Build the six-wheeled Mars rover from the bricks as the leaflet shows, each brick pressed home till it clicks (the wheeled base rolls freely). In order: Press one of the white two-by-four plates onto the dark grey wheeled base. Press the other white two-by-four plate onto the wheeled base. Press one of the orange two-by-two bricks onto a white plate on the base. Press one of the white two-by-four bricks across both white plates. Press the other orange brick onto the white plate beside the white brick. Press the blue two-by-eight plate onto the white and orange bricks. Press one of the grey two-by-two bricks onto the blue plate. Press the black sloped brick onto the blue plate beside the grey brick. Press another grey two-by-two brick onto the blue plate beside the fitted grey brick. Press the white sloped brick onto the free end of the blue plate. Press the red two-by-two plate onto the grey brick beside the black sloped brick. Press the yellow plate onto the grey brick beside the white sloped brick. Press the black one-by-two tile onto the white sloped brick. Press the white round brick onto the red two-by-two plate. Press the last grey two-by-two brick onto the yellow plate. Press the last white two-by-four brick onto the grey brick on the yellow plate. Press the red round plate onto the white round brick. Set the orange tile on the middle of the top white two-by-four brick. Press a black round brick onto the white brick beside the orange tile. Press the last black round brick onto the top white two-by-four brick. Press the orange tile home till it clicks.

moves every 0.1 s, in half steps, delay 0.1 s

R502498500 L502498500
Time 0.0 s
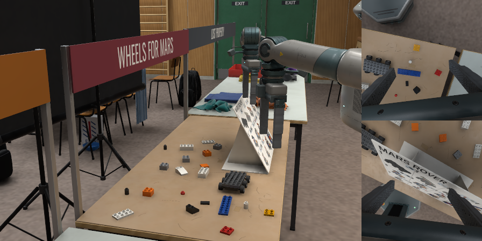C515 R572598662500600500494500600128e592545743 L564601533500600500506500400128e620545470

R502494500 L502494500
R502482500e498486498 L502482500e496484501
R502464500e498468500 L502464500e496466501
R504446501e498450500 L504446503e496448501
R504434501e498440498 L504432503e495440503
R504428503e498438498 L504428501e497438504
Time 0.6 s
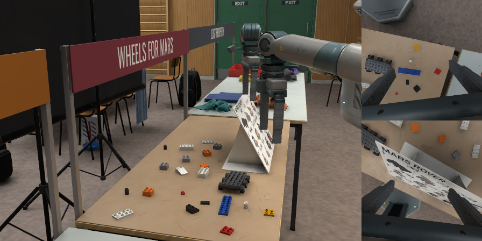C515 R572593662500600500494500600128e592540743 L564596533500600500506500400128e620540470

R502432502e498440498 L502432500e495440503
R502438500e498442498 L502438500e495442503
R502442500e498444498 L502440500e495444503
R502446500e498448498 L502444500e496446501
R502456500e498454500 L502456500e496450501
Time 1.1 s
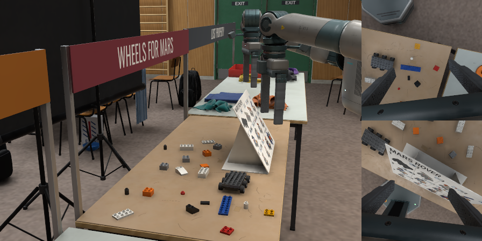C515 R572579662500600500494500600128e592527743 L565582533500600500506500400128e620527470

L502474500
hold
hold
hold
hold
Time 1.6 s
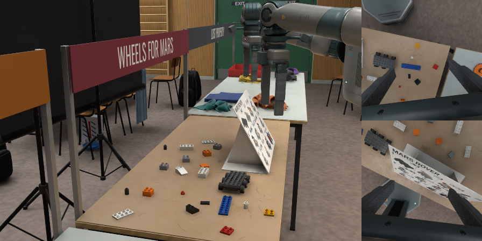C515 R572574662500600500494500600128e592521743 L564577533500600500506500400128e621521470

hold
B502500500
B508499499
L500498502 B518498498
B528497497
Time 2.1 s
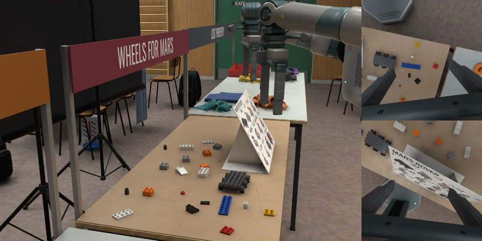C515 R570574662500600500494500600128e591521743 L563576533500600500506500400128e619521470

R493502503 B536496497
B542495496
B547494495
B550494495
B550494495
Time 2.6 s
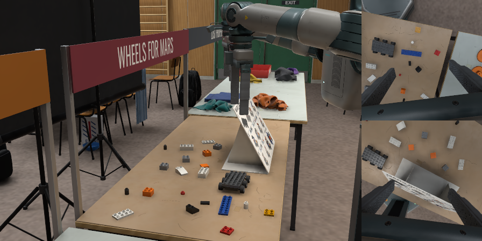C515 R548574666500600500496500600128e573521746 L538577537500600500504500400128e596521473

B548494495
B545495496
B540496496
B532497496
B523497498
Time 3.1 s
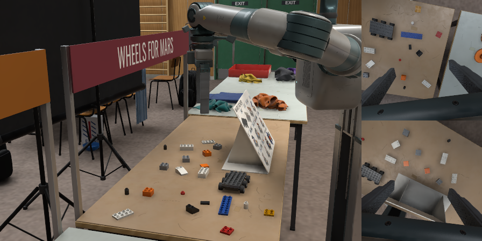C515 R524574670500600500498500600128e550521750 L512577541500600500502500400128e569521476

B513498499
hold
hold
hold
hold
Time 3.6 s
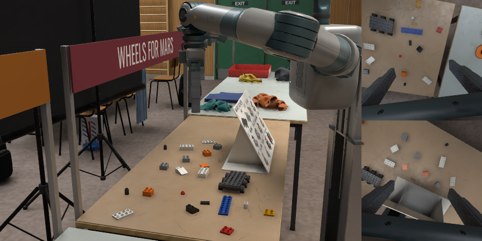C515 R521574671500600500498500600128e544521751 L509576542500600500502500400128e562521477

hold
hold
hold
hold
hold
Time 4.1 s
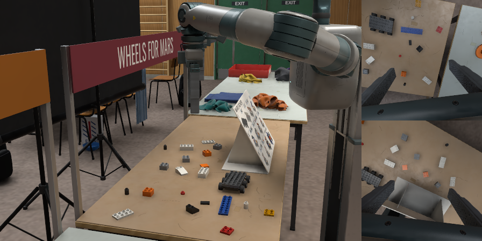C515 R520574671500600500498500600128e544521751 L508577542500600500502500400128e562521477

hold
hold
L494522501500510500460
L486546500500522500460
L468574499500540500460
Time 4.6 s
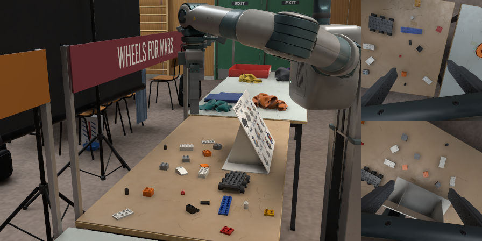C515 R520574671500600500498500600128e544521751 L507578542500600500499500400104e562521477

L452588498500556500460
L439592499500568500465
L437586500500574502500e461540526
L437578500500576502500e463536527
L439572499500578502500e465534527
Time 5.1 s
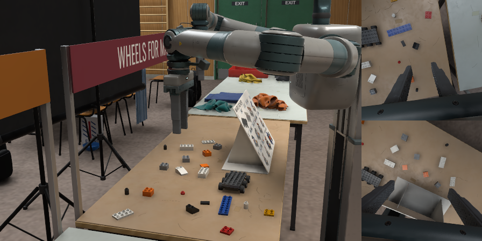C515 R520574671500600500498500600128e544521751 L496596542501600500457501410046e556530480

L441568499500578502500e465534529
L441566499502578502500
L441564499502578502500
L441562499500578502500
L441562499499580504500
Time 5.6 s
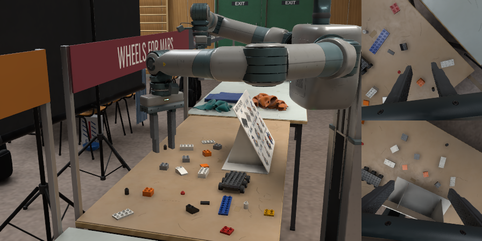C515 R520574671500600500498500600128e544521751 L483611541501600501415501447046e549537485

L443562499499580504500
L443562499500580502500e465534541
L441562499500578502500e462530547
L442564497500578502500
L439566499500578502500
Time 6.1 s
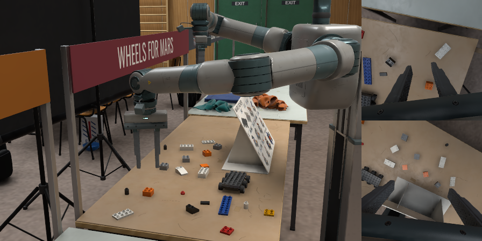C515 R520574671500600500498500600128e544521751 L471625541501600500400501503046e542544493

L439572499500578502500
L438576498500578502500
L438586498500576502500
L439592499500572502500
L450590498500560502500
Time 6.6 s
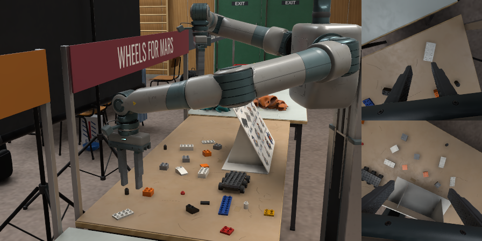C515 R520574671500600500498500600128e544520751 L457641540501600500417501556046e534554505

L464578498499544504500
L480552499499526504500
hold
hold
hold
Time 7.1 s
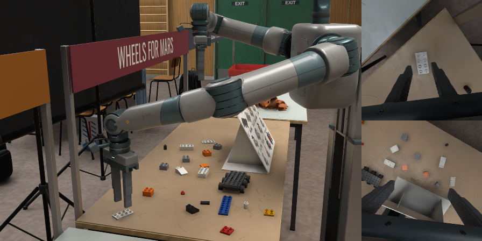C515 R520574671500600500498500600128e544520751 L451654540500600500434500575046e530563516

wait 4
L504496501
hold
L504496501
hold
hold
L502514500e494506515
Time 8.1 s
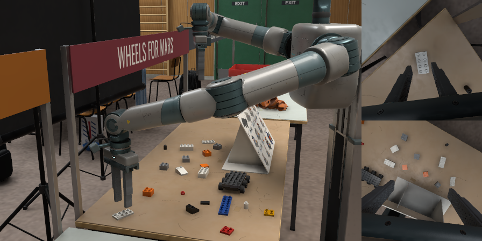C515 R520574671500600500498500600128e544520751 L451654540500600500434500575046e530563515

L502530500
L500542502
L500542500
L502530500
hold
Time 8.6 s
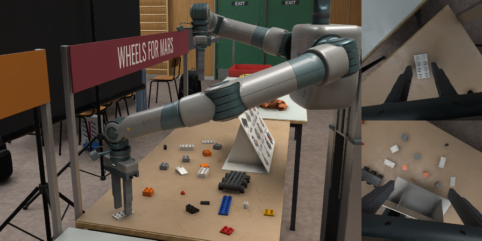C515 R520574671500600500498500600128e544521751 L451661540500600500434500575046e529566518

hold
hold
hold
L504498501500502500483
hold
hold
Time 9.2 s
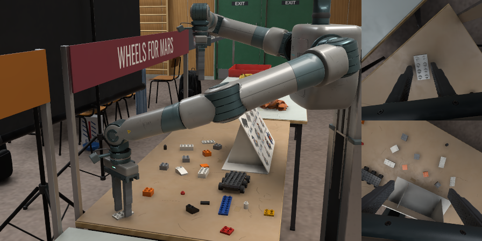C515 R520574671500600500498500600128e544521751 L451662540500600500434500575029e529567519

hold
L502498498
L502504498
L502508500
hold
L504504501500500500471
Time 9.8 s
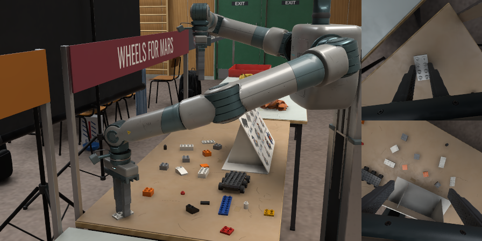C515 R520574671500600500498500600128e544521751 L451663540500600500434500576029e529568519

hold
hold
hold
L504500501
L510480504500498500500
L519456509
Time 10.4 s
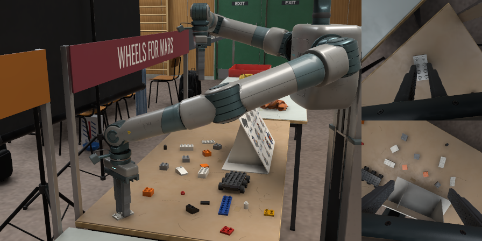C515 R520574671500600500498500600128e544521751 L451663540500600500434500575025e529568519

L547438526500494500500
L578434545502492500500e523452433
L606442561502488498500
L624454572502486498500
L634466578501484496500
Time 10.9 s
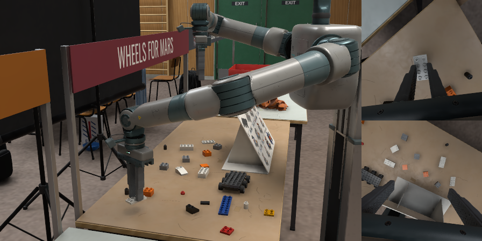C515 R520574671500600500498500600128e544521751 L464652548499600500430499572025e534560507

L637474580500482498500
L639480583501480496500e516490474
L641484583502478498500e511494483
L641486583502476498500
L643490581500476498500
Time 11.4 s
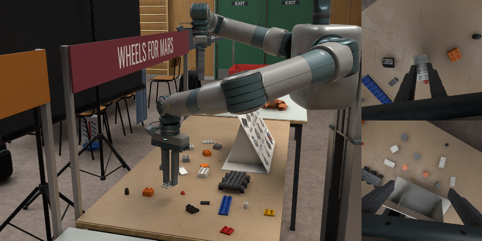C515 R520574671500600500498500600128e544521751 L492647565499600500421499561025e539556498

L641492583501478496500
L641494583501478496500
L641496583500478498500
L641498583500480498500e474528547
L641500583500482498500e468532560
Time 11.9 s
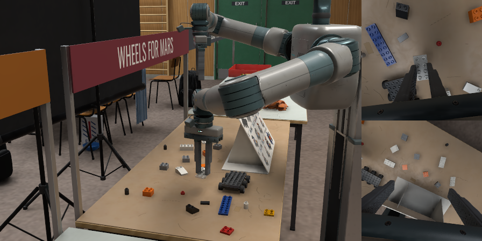C515 R520574671500600500498500600128e544521751 L521646583499600500412499547025e538560500

L639502581500484498500
L632506577500486498500
L621512570500488498500
L589522550
L552530528
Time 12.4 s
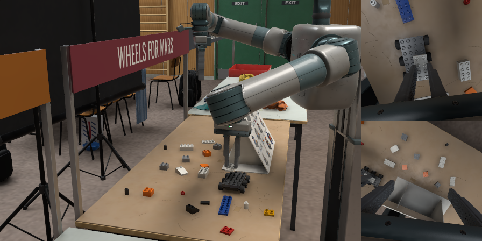C515 R520574671500600500498500600128e544521751 L548648599500600500407500538025e531568515

L521526509
hold
hold
hold
hold
L502508498
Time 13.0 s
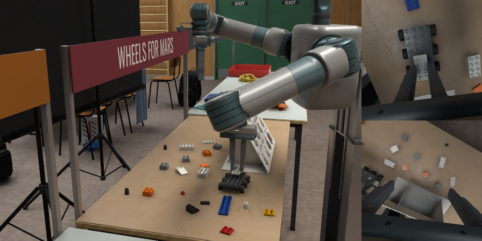C515 R520574671500600500498500600128e544521751 L552652601500600500407500537025e531574520

L500516498
L500520498
L502516498500498500500
L498506500
L496504501
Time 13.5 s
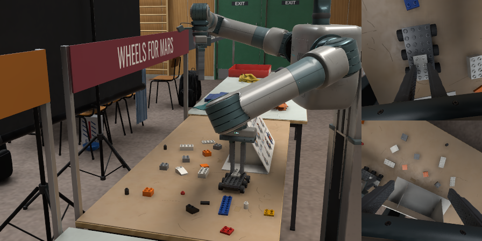C515 R520574671500600500498500600128e544521751 L552654601500600500407500537025e531576520

hold
L496506499
L500514498
L505520497
L505526497
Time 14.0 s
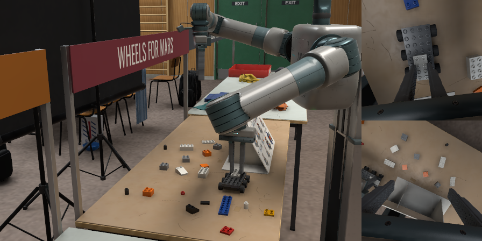C515 R520574671500600500498500600128e544521751 L551654602501600500407501536025e531576520

L505530497
L503526496
hold
hold
hold
